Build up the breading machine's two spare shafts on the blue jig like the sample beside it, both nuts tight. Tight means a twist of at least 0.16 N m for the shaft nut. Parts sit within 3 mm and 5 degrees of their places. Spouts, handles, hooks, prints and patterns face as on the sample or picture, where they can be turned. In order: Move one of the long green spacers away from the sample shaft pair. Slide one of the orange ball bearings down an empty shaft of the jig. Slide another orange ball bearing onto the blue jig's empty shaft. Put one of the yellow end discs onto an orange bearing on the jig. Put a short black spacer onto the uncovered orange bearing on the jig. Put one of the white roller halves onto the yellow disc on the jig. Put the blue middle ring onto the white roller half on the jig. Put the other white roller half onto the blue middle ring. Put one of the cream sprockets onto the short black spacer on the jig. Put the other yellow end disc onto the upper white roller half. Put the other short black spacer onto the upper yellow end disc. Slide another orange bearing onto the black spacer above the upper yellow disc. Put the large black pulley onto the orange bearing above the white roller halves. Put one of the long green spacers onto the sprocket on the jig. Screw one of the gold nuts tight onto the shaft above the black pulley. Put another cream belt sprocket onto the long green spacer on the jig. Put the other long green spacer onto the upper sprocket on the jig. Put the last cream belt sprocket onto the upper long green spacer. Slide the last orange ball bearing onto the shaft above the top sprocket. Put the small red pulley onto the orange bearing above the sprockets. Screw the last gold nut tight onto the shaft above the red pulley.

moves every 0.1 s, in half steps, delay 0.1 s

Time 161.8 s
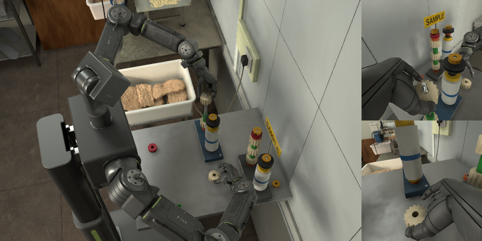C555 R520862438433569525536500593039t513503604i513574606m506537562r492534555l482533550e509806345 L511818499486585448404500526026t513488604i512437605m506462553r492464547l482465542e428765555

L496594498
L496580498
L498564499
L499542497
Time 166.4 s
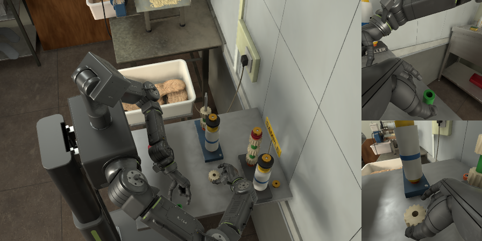C555 R521862438433569525536500593039t513503604i513574606m506537562r492534555l482533550e509806345 L483860408487569429402500519037t513495605i512428605m505463562r492466555l482468550e447833517

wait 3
L497500501
hold
hold
L496508494t500496500i500505500
L495516487
L493522484t500496500i500505500
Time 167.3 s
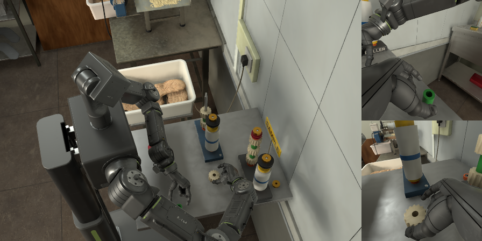C555 R520862438433569525536500593039t513503604i513574606m506537562r492534555l482533550e509806345 L483861408487570429402500519032t513492605i512431605m505463562r492466555l482468550e447833516

L495522487t500496500
L496518494t500496500
Lt500496500i501505500l501500499
L497506501t500499500i501501500l501500500
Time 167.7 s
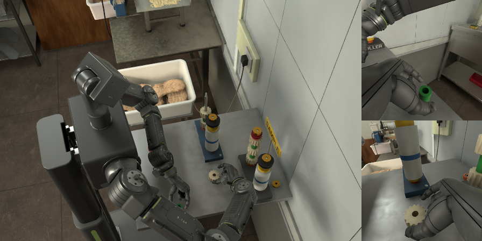C555 R521862438433569525536500593039t513503604i513574606m506537562r492534555l482533550e509806345 L482864406487570429402500519026t513488605i512434605m505463562r492466555l482468550e446835514

hold
Li500498500
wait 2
Lt500494500i500506500
L498500499t500489500i500511500
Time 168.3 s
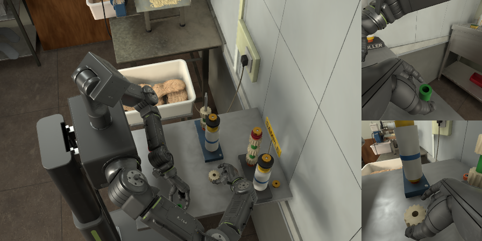C555 R521862438433569525536500593039t513503604i513574606m506537562r492534555l482533550e509806345 L482865406487570429402500519026t513488605i513434605m505463562r492466555l483468550e446835514

Lt500488500i500512500
Lt500496500i500502500
L497500501t500495499i500506499m500500499r500500499l500499499
L499498502t501490497i502511497m500500497r500500497l500500498
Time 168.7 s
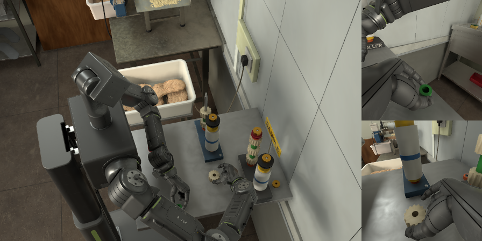C555 R520862438433569525536500593039t513503604i513574606m506537562r492534555l482533550e509806345 L482865406487570429402500519012t513478605i513443606m506463562r492466555l483468550e446835514

L503484508t501486495i502515495
L508468516t501486496m500500497l500500498
L519454538t501485496i502514496m500500497r499500498l501500498
L529448562500502500500r499500498e527442561
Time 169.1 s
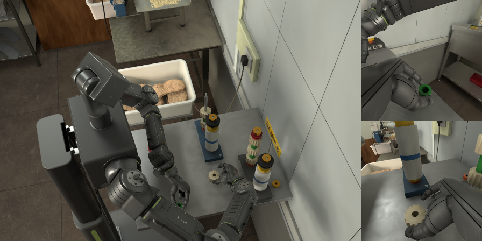C555 R520862438433569525536500593039t513503604i513574606m506537562r492534555l482533550e509806345 L483862407487570429402500519010t513477604i513446605m506463559r492466553l482467548e447833516

L536442586500504500500m500500497r500500498l500500498e524422583
L537438604t501486496r500500498l500500498e515404595
L532430612500504500500e500396600
L523424613m500500498r500500498l500499498e488388599
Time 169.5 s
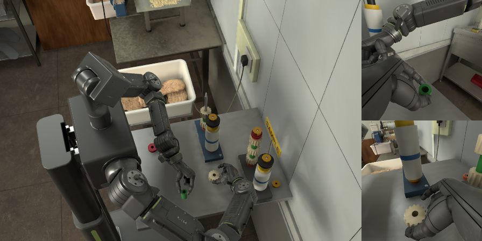C555 R521862438433569525536500593039t513503604i513574606m506537562r492534555l482533550e509805345 L490853421486570430402500520009t513476604i513446605m506463555r492466550l482467545e450819531

L512416609e477384592
L504412606
L501408604i502515495m500499499r500499499l500499499
L499406603
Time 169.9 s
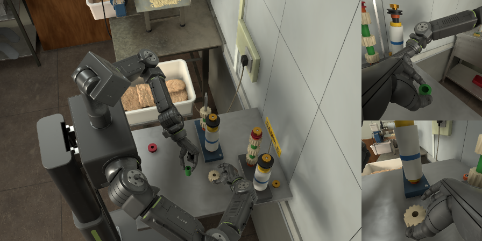C555 R520862438433569525536500593039t513503604i513574606m506537562r492534555l482533550e509805345 L492839439485570430402500521009t513476604i513446605m506463554r492466548l482466544e445801545

L501406602
L506406602
L512408602500498500500t502486496r500499499
L520408603
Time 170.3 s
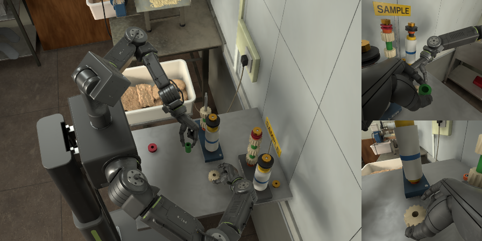C555 R520862438433569525536500593039t513503604i513574606m506537562r492534555l482533550e509805345 L493822458485570430402500520010t513476604i514446605m506462553r492465548l482466543e433781554

L528412605
L533416604500498500500
L539422605
L544428604
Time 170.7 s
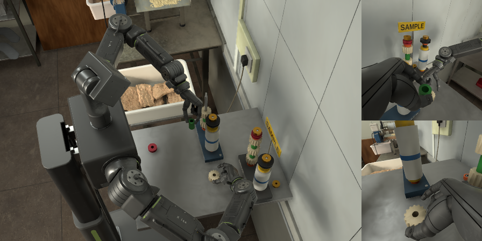C555 R520862438433569525536500593039t513503604i513574606m506537562r492534555l482533550e509805345 L498810473487570430402500519010t513476604i514446605m506462553r492464547l482465543e423773557

L547438601
L546448594498500499500
L539462583
L532474569
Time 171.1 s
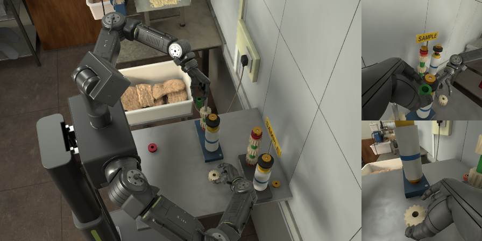C555 R520862438433569525536500593039t513503604i513574606m506537562r492534555l482533550e509805345 L506800490486569429402500519010t513476604i514446605m506462553r492464547l482465543e421773557

L524488553
L515496538
L506500522
L503500510
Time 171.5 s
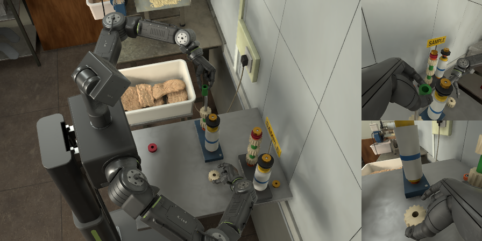C555 R520862438433569525536500593039t513503604i513574606m506537562r492534555l482533550e509805345 L510798499487569429402501519010t513476604i514446605m506462553r492464547l482465543e422773557

hold
hold
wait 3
L498498495
hold
